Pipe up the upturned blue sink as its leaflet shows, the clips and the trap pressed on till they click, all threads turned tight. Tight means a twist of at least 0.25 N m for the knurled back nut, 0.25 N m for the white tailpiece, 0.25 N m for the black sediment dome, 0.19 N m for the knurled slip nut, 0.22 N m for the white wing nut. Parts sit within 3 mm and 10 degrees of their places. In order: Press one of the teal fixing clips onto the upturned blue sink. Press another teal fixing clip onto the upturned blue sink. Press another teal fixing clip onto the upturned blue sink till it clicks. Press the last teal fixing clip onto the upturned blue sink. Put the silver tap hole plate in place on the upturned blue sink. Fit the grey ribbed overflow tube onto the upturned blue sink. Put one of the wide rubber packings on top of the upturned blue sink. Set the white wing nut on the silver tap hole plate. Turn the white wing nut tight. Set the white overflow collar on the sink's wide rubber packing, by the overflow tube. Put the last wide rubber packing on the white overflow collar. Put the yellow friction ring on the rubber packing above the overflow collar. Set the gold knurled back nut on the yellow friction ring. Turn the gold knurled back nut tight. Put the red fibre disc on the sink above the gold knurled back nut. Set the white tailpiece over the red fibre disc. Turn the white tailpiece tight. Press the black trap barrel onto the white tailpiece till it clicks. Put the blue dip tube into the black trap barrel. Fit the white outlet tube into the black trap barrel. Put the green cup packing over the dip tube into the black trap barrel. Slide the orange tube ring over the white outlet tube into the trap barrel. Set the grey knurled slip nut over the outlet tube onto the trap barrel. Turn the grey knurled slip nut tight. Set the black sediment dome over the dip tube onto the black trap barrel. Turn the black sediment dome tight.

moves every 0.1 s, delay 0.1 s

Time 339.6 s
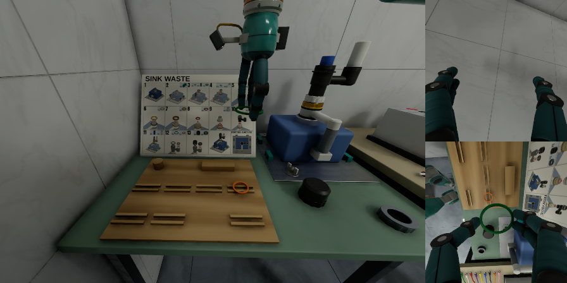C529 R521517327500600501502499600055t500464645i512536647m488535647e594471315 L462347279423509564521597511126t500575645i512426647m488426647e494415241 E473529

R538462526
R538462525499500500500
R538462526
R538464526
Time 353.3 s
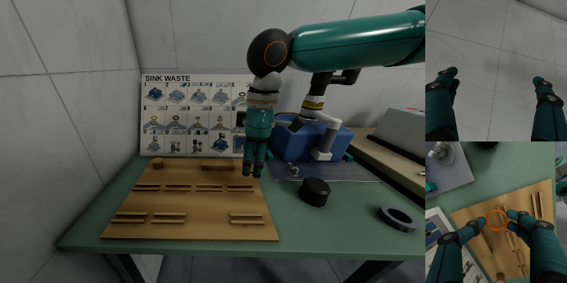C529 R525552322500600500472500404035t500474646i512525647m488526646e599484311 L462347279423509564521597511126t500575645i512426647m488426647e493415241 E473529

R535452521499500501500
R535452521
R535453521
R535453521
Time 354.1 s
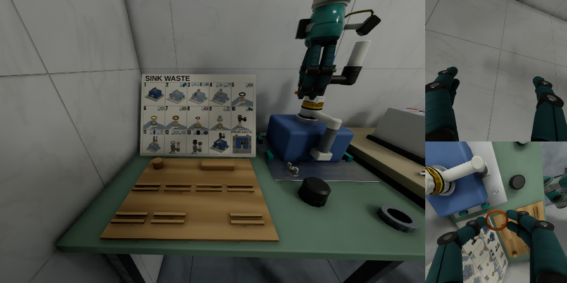C529 R556510341498600499472499404035t500474646i512525647m488526646e617452295 L462347279423509564521597511126t500575645i512426647m488426647e493415241 E473529

R536453521
R536454521
R537457522499500500500
R540463524
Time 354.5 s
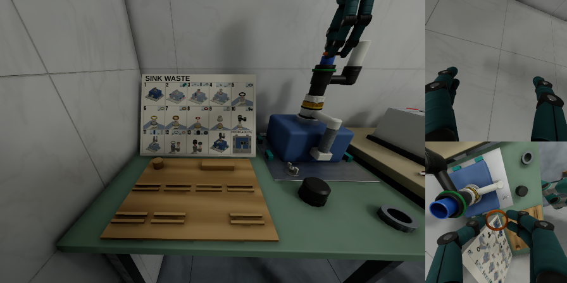C529 R572490350497600499472498404035t500474646i512525647m488526646e618447292 L462347279423509564521597511126t500575645i512426647m488426647e493415241 E473529

R543471526
R547479528
R548487529500500500500
R542496525
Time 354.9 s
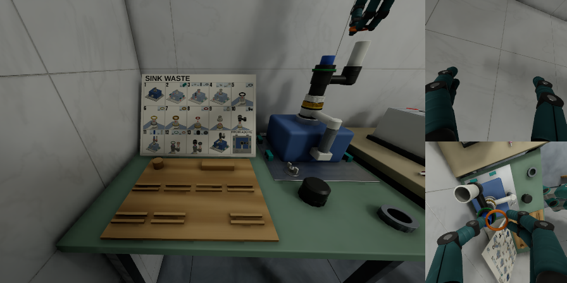C529 R592480362496600498472497404035t500474646i512525647m488526646e614449297 L462347279423509564521597511126t500575645i512426647m488426647e493415241 E473529

R532503519e492504509
R519507512e496501504
R509507507
R504505503
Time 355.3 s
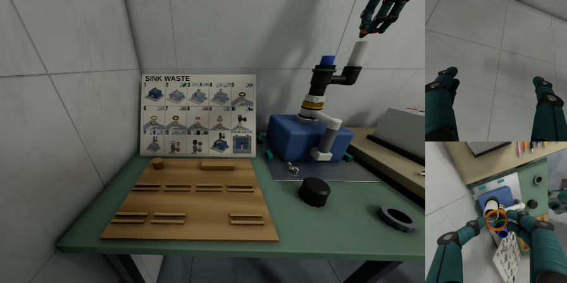C529 R602482368497600498472497404035t500474646i512525647m488526646e612451300 L462347279423509564521597511126t500575645i512426647m488426647e494415241 E473529

R501503501
hold
hold
hold
R500501501
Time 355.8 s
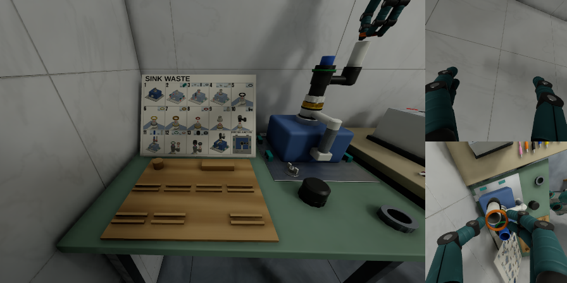C529 R602483368497600498472498404035t500474646i512525647m488526646e612451300 L462347279423509564521597511126t500575645i512426647m488426647e494415241 E473529

R499503503
R499504504
R499504504500499499500
R500504504
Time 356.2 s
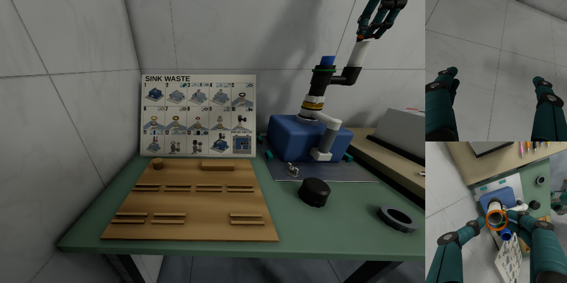C529 R602484370498600498473498404035t500474646i512525647m488526646e611452301 L462347279423509564521597511126t500575645i512426647m488426647e494415241 E473529

R500505503500500499500
R500505501
R500505500
R500504500
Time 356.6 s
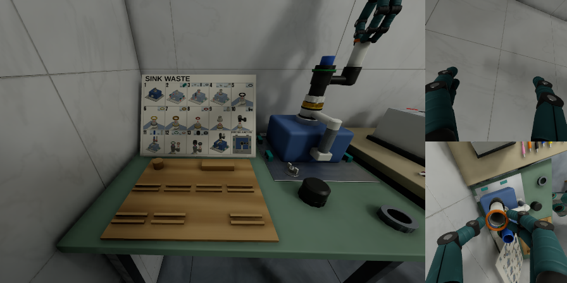C529 R602486370499600498473498404035t500474646i512525647m488526646e611452301 L462347279423509564521597511126t500575645i512426647m488426647e494415241 E473529

R500505500
R500505500
R500506500
R500506500
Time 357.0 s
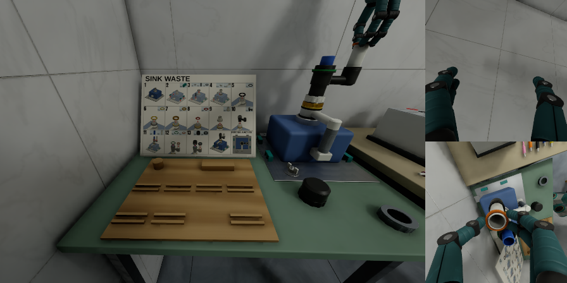C529 R602488370499600498473498404035t500474646i512525647m488526646e612453301 L462347279423509564521597511126t500575645i512426647m488426647e494415241 E473529

R500505500
R500505500
R500506500
R500506500
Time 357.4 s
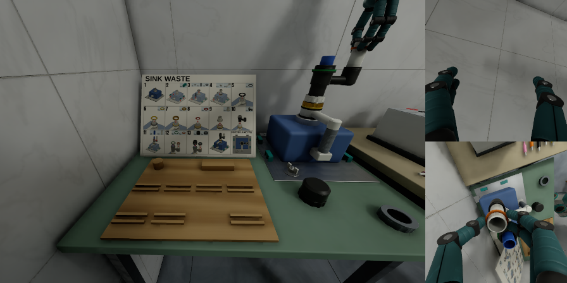C529 R602491370499600498473498404035t500474646i512525647m488526646e612453300 L462347279423509564521597511126t500575645i512426647m488426647e494415241 E473529

R500505500
R500505500
R499506500
R499506500
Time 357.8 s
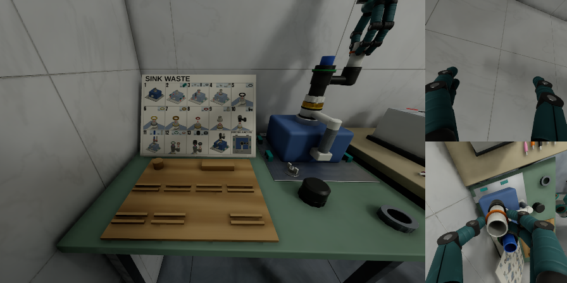C529 R601493370499600498473498404035t500474646i512525647m488526646e613454300 L462347279423509564521597511126t500575645i512426647m488426647e494415241 E473529

R500506500
R500506500
R500505500
R500505500
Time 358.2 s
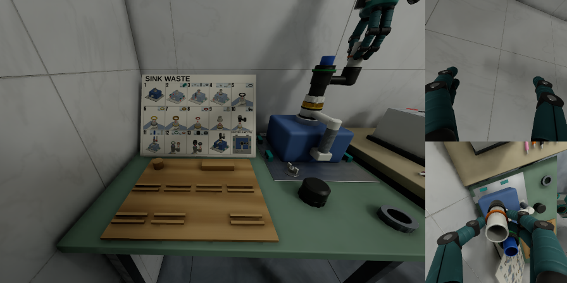C529 R601496370499600498473498404035t500474646i512525647m488526646e614454299 L462347279423509564521597511126t500575645i512426647m488426647e494415241 E473529

R500506500
R500506500
R500506500
R500506500
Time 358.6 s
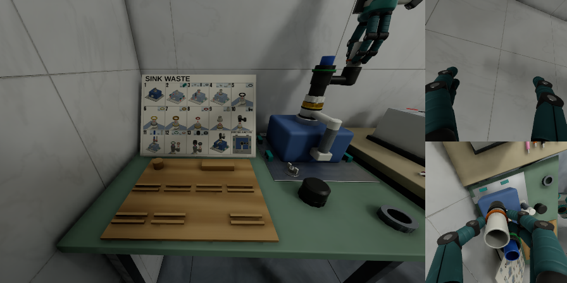C529 R601498370499600498473498404035t500474646i512525647m488526646e614455299 L462347279423509564521597511126t500575645i512426647m488426647e494415241 E473529

R500506500
R500505500
R500505500
R500506500
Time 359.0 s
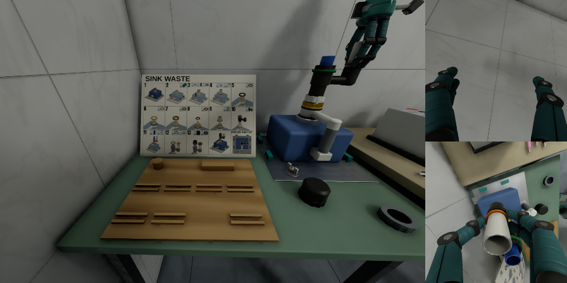C529 R601501370499600498473498404035t500474646i512525647m488526646e615455298 L462347279423509564521597511126t500575645i512426647m488426647e494415241 E473529

R500506500
R500500500
hold
hold
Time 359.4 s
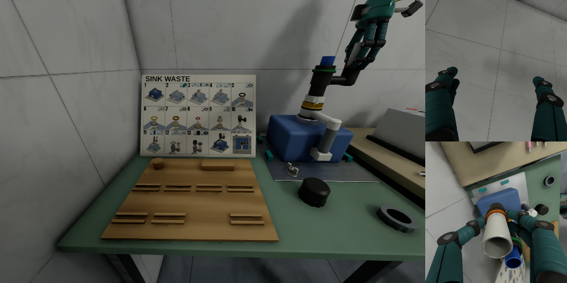C529 R601501370499600498473498404034t500474646i512525647m488526646e615455298 L462347279423509564521597511126t500575645i512426647m488426647e494415241 E473529

hold
hold
hold
Rm500498500
R499500501t500502500i500499500m500499500
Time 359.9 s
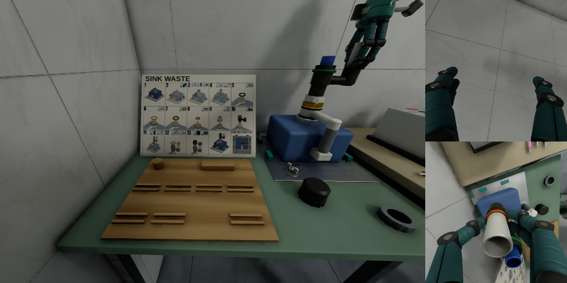C529 R601501370499600498473498404035t500474646i512525647m488526646e615455298 L462347279423509564521597511126t500575645i512426647m488426647e494415241 E473529

Rt500499500i500501500m500500499
Rt500498500i500502500m500501500
Rt500497500i500503500m500503500
Rt500496500i500504500m500504500
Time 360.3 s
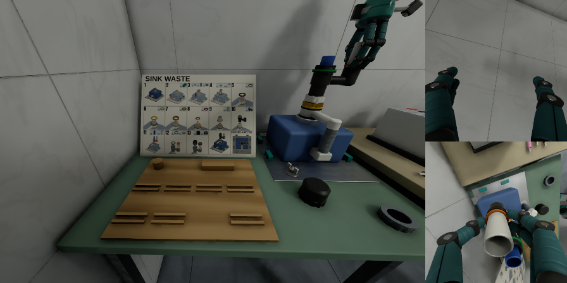C529 R601501370499600498473498404037t500472646i512527647m488527646e615455298 L462347279423509564521597511126t500575645i512426647m488426647e493415241 E473529

Rt500494500i500506500m500505500
Ri500504500
hold
Rt500499500
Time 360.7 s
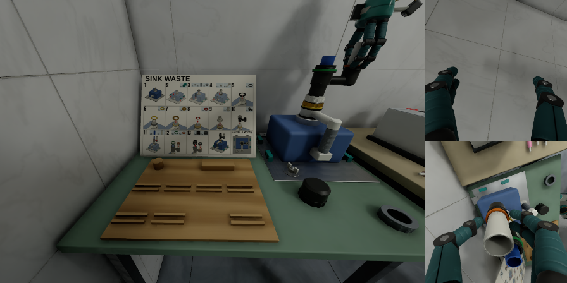C529 R601501370498600498473498404049t500466646i512532647m488532646e615455298 L462347279423509564521597511126t500575645i512426647m488426647e494415241 E473529

hold
R502498499
R504495498m500501500
R511495494t500492500i500508500m500509500
R520497489
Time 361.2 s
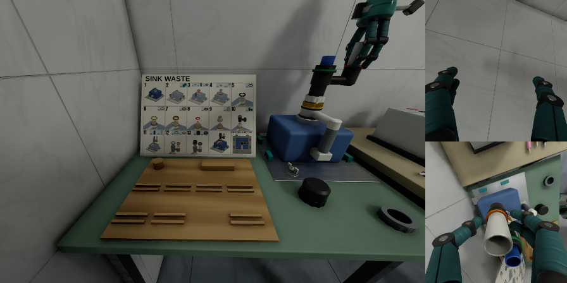C529 R602500370498600498473498404049t500466646i512533647m488532646e616454297 L462347279423509564521597511126t500575645i512426647m488426647e494415241 E473529

R531504483
R539512477
R536520472
R525525469
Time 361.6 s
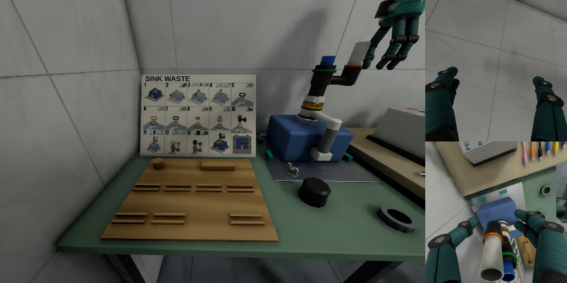C529 R617503361499600498472498404064t500459646i512540647m488540646e621443286 L462347279423509564521597511126t500575645i512426647m488426647e494415241 E473529

R510530465501500499500
R496534462
R486537460
R481539459
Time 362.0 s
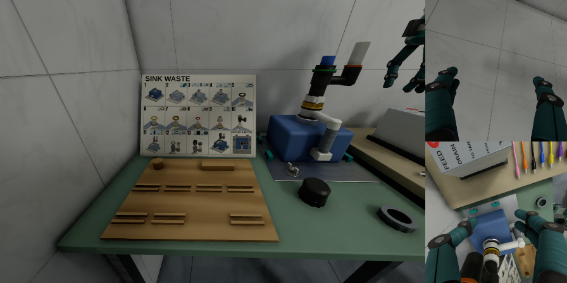C529 R619517345500600499472499404065t500459646i512540647m488540646e619429276 L462347279423509564521597511126t500575645i512426647m488426647e493415241 E473529

R479539459
R479538459
R479538459
R478539459500500500500
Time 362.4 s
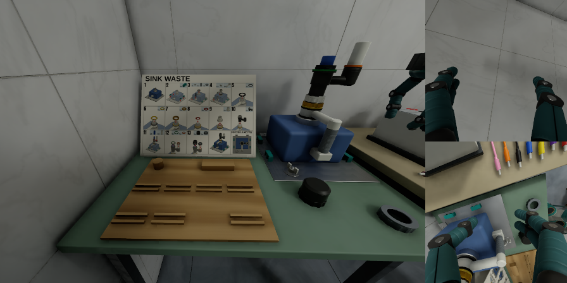C529 R610534327500600499472499404065t500459646i512540647m488540646e617424273 L462347279423509564521597511126t500575645i512426647m488426647e494415241 E473529

R479539459
R479539459501499499500
R480536462
R482533465
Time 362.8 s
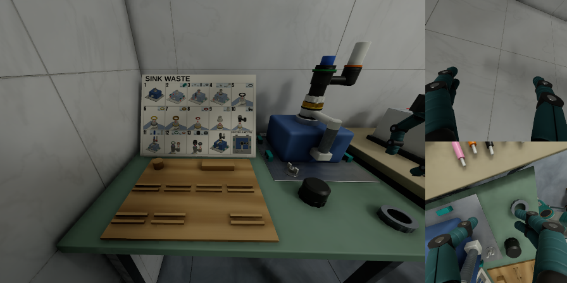C529 R601551309501600500473500404065t500459646i512540647m488540646e616427278 L462347279423509564521597511126t500575645i512426647m488426647e494415241 E473529

R487525474
R491517483
R495509491
hold
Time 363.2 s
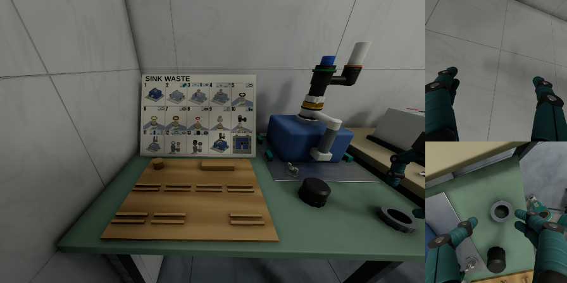C529 R596561298500600500473500404065t500459646i512540647m488540646e619433281 L462347279423509564521597511126t500575645i512426647m488426647e494415241 E473529

hold
hold
hold
R500503499
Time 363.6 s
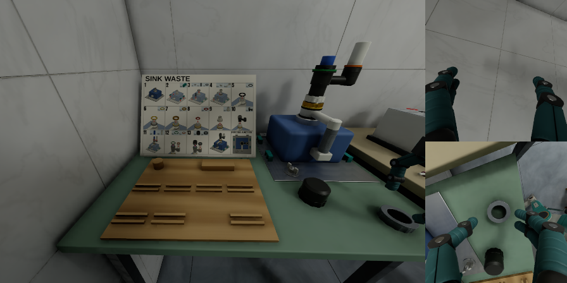C529 R596561298500600500473500404065t500459646i512540647m488540646e619433281 L462347279423509564521597511126t500575645i512426647m488426647e494415241 E473529

R500508498
R500514497500501500500
R500518497
R500518498
